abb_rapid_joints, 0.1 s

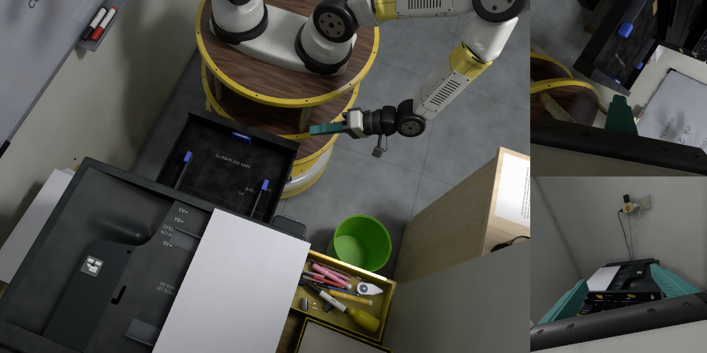R joints 24 -46 -16 139 69 54 86, 368 -220 633, 93 34 -12, 34 -94 -4, 110. L joints 77 37 25 140 35 46 -60, 324 192 166, 21 -85 -49, 34 -41 85, 0. Camera 921 200 1204, -37 -8 -93, -34 94 6
T_ROB_R: MoveAbsJ [24.3,-46.4,-15.8,139.2,68.7,53.5,86.2], vmax, fine, tool0;
T_ROB_R: g_MoveTo 110.0;
T_ROB_L: MoveAbsJ [77.0,36.9,25.1,139.8,35.1,46.2,-59.6], vmax, fine, tool0;
T_ROB_L: g_MoveTo 0.0;

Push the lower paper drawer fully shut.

T_ROB_R: MoveAbsJ [24.3,-46.4,-15.8,139.2,68.8,53.5,86.2], vmax, fine, tool0;
T_ROB_L: MoveAbsJ [78.0,43.4,22.0,142.8,32.6,39.7,-64.4], vmax, fine, tool0;
T_ROB_L: g_MoveTo 0.2;
